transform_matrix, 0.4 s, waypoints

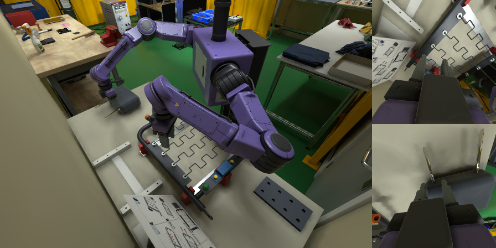R 612 -115 91, -2 -5 -100, 49 -87 3, 38. L 339 351 251, 0 0 -100, -50 -87 0, 40. Base. Camera 346 754 750, -13 -68 -73, -98 20 -2
right matrix: 0.870 0.492 -0.022 0.612 0.491 -0.870 -0.049 -0.115 -0.043 0.032 -0.999 0.091; gripper: 0.038
left matrix: 0.866 -0.499 0.001 0.339 -0.499 -0.866 0.003 0.351 -0.001 -0.003 -1.000 0.251; gripper: 0.040
base: 0.000 0.000 0.000

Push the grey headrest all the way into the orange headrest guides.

right matrix: 0.870 0.492 -0.013 0.613 0.491 -0.870 -0.041 -0.118 -0.031 0.030 -0.999 0.090; gripper: 0.035
left matrix: 0.866 -0.499 -0.001 0.341 -0.499 -0.866 0.004 0.350 -0.003 -0.003 -1.000 0.250
